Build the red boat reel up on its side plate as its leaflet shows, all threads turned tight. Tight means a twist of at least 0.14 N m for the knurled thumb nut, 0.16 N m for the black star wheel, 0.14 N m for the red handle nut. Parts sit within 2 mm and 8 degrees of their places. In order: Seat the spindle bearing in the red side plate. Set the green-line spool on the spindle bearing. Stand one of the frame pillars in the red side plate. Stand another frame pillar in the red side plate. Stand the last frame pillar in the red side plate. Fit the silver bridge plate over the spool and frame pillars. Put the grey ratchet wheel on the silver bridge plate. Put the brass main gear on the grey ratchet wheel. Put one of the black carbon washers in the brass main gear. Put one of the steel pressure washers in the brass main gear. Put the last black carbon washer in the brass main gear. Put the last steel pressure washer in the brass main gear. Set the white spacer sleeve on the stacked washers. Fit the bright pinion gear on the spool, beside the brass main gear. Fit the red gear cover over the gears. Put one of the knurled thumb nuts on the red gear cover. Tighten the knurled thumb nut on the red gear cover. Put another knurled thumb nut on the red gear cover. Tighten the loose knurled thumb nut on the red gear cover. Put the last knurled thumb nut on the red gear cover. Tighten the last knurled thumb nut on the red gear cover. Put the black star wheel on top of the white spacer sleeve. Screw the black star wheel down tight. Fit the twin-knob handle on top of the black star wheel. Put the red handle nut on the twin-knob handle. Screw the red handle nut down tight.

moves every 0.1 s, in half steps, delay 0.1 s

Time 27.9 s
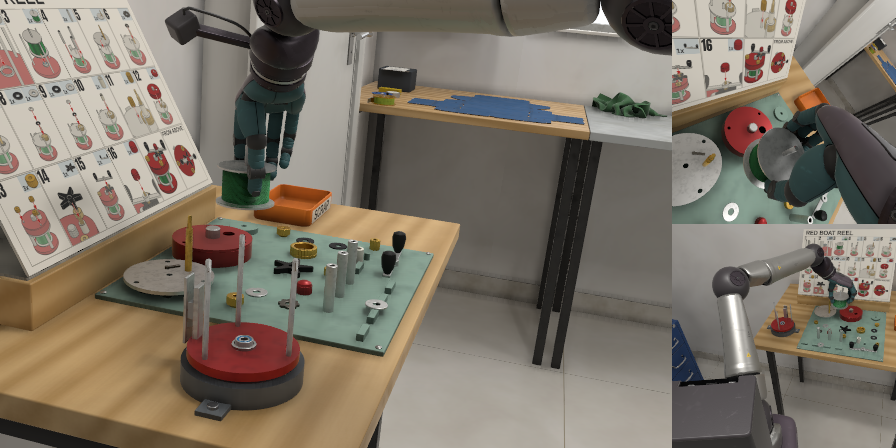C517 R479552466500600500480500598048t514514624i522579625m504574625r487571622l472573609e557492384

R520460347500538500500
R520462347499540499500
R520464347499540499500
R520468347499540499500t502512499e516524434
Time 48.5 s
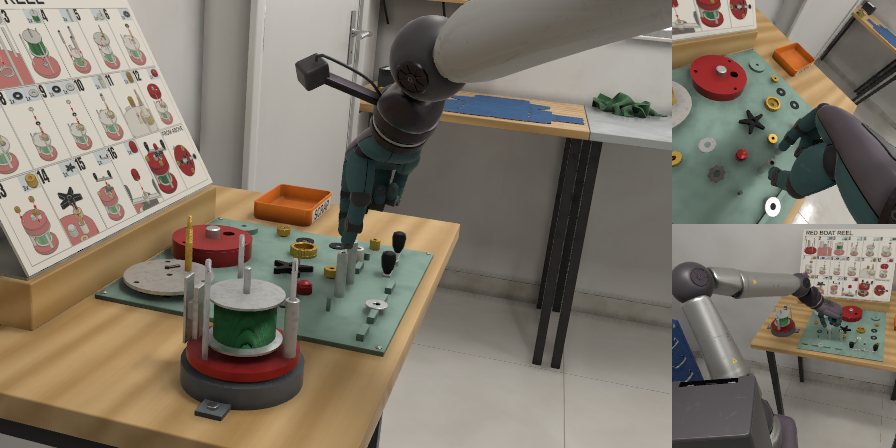C517 R508563456485599498490500600012t515528624i515566625m506543574r490541566l479539560e579478371

R503516500
R503532500
R503540500
R501536501
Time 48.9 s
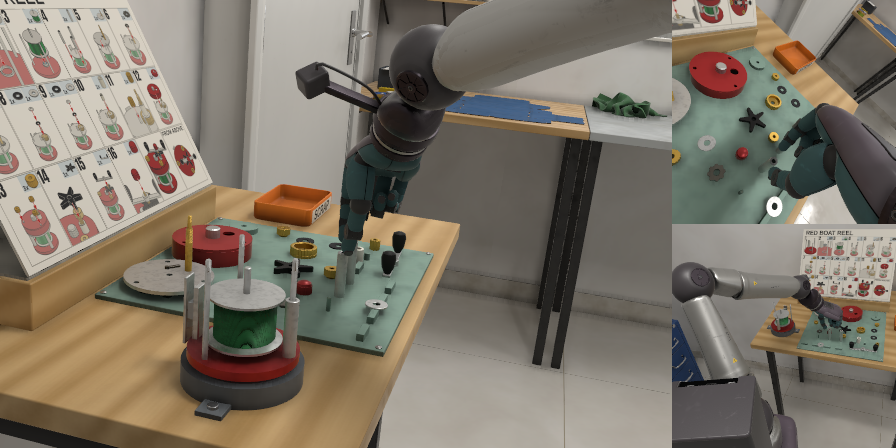C517 R508566456485599498490500600012t515528624i515566625m506543574r490541566l479539560e578479371

R501524501
hold
hold
R503502500t500506500i500495500
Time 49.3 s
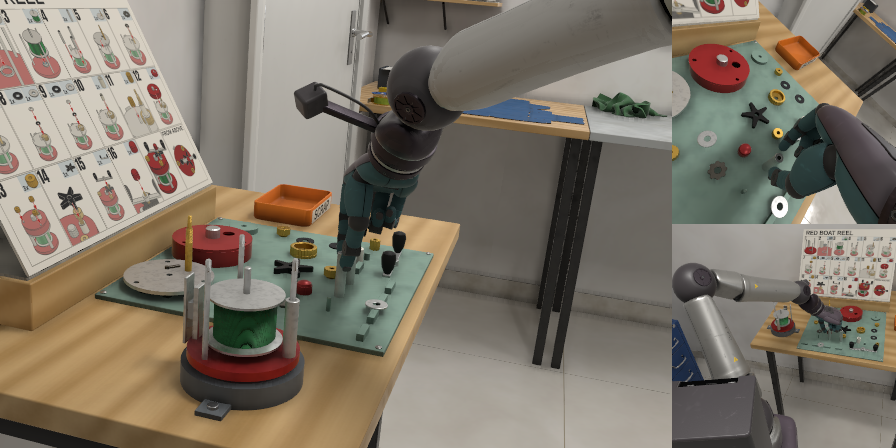C517 R508569456485599498490500600012t515528624i515566625m506543574r490541566l479539560e576480371

hold
Ri500495500
Rt500505500i501494500
Rt500504500i501495500
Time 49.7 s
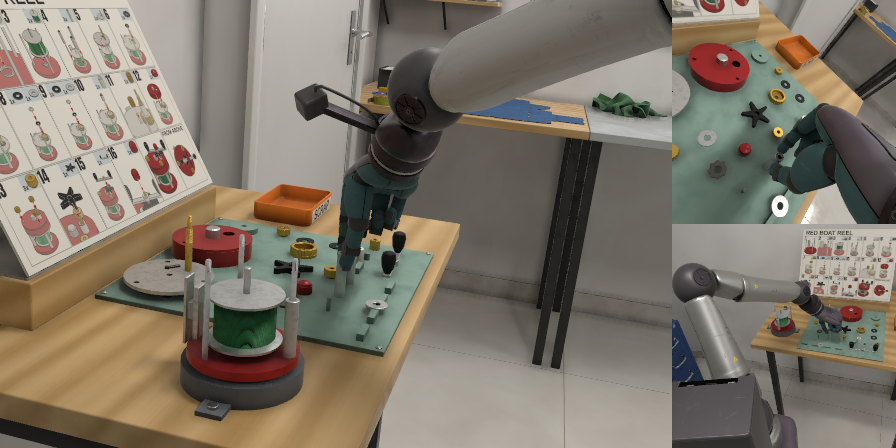C517 R508570456485599498490500600004t515533624i515561626m506543574r490541566l479539560e576480371

Rt500505500i501494500
Rt500502499i500497499
Rt501506498i501493498m500500499r500500498l500500499
Rt501511496i502490496m500500497r500500497l500500497
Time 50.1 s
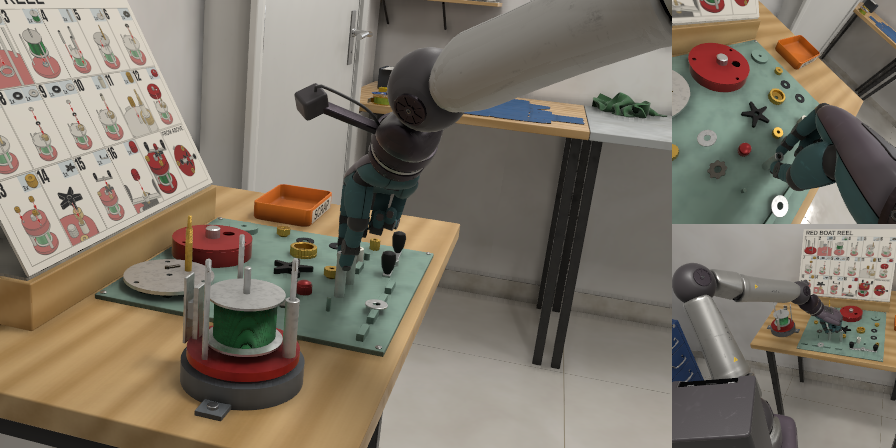C517 R508570456485599498490500600001t515535625i516558626m506543574r490541566l479539560e576480371

Rt501512496i502489496l501500497
Rt501513496i502488496m500500497r500500497
Rm500500497r500500497l501501497
Rm500500497
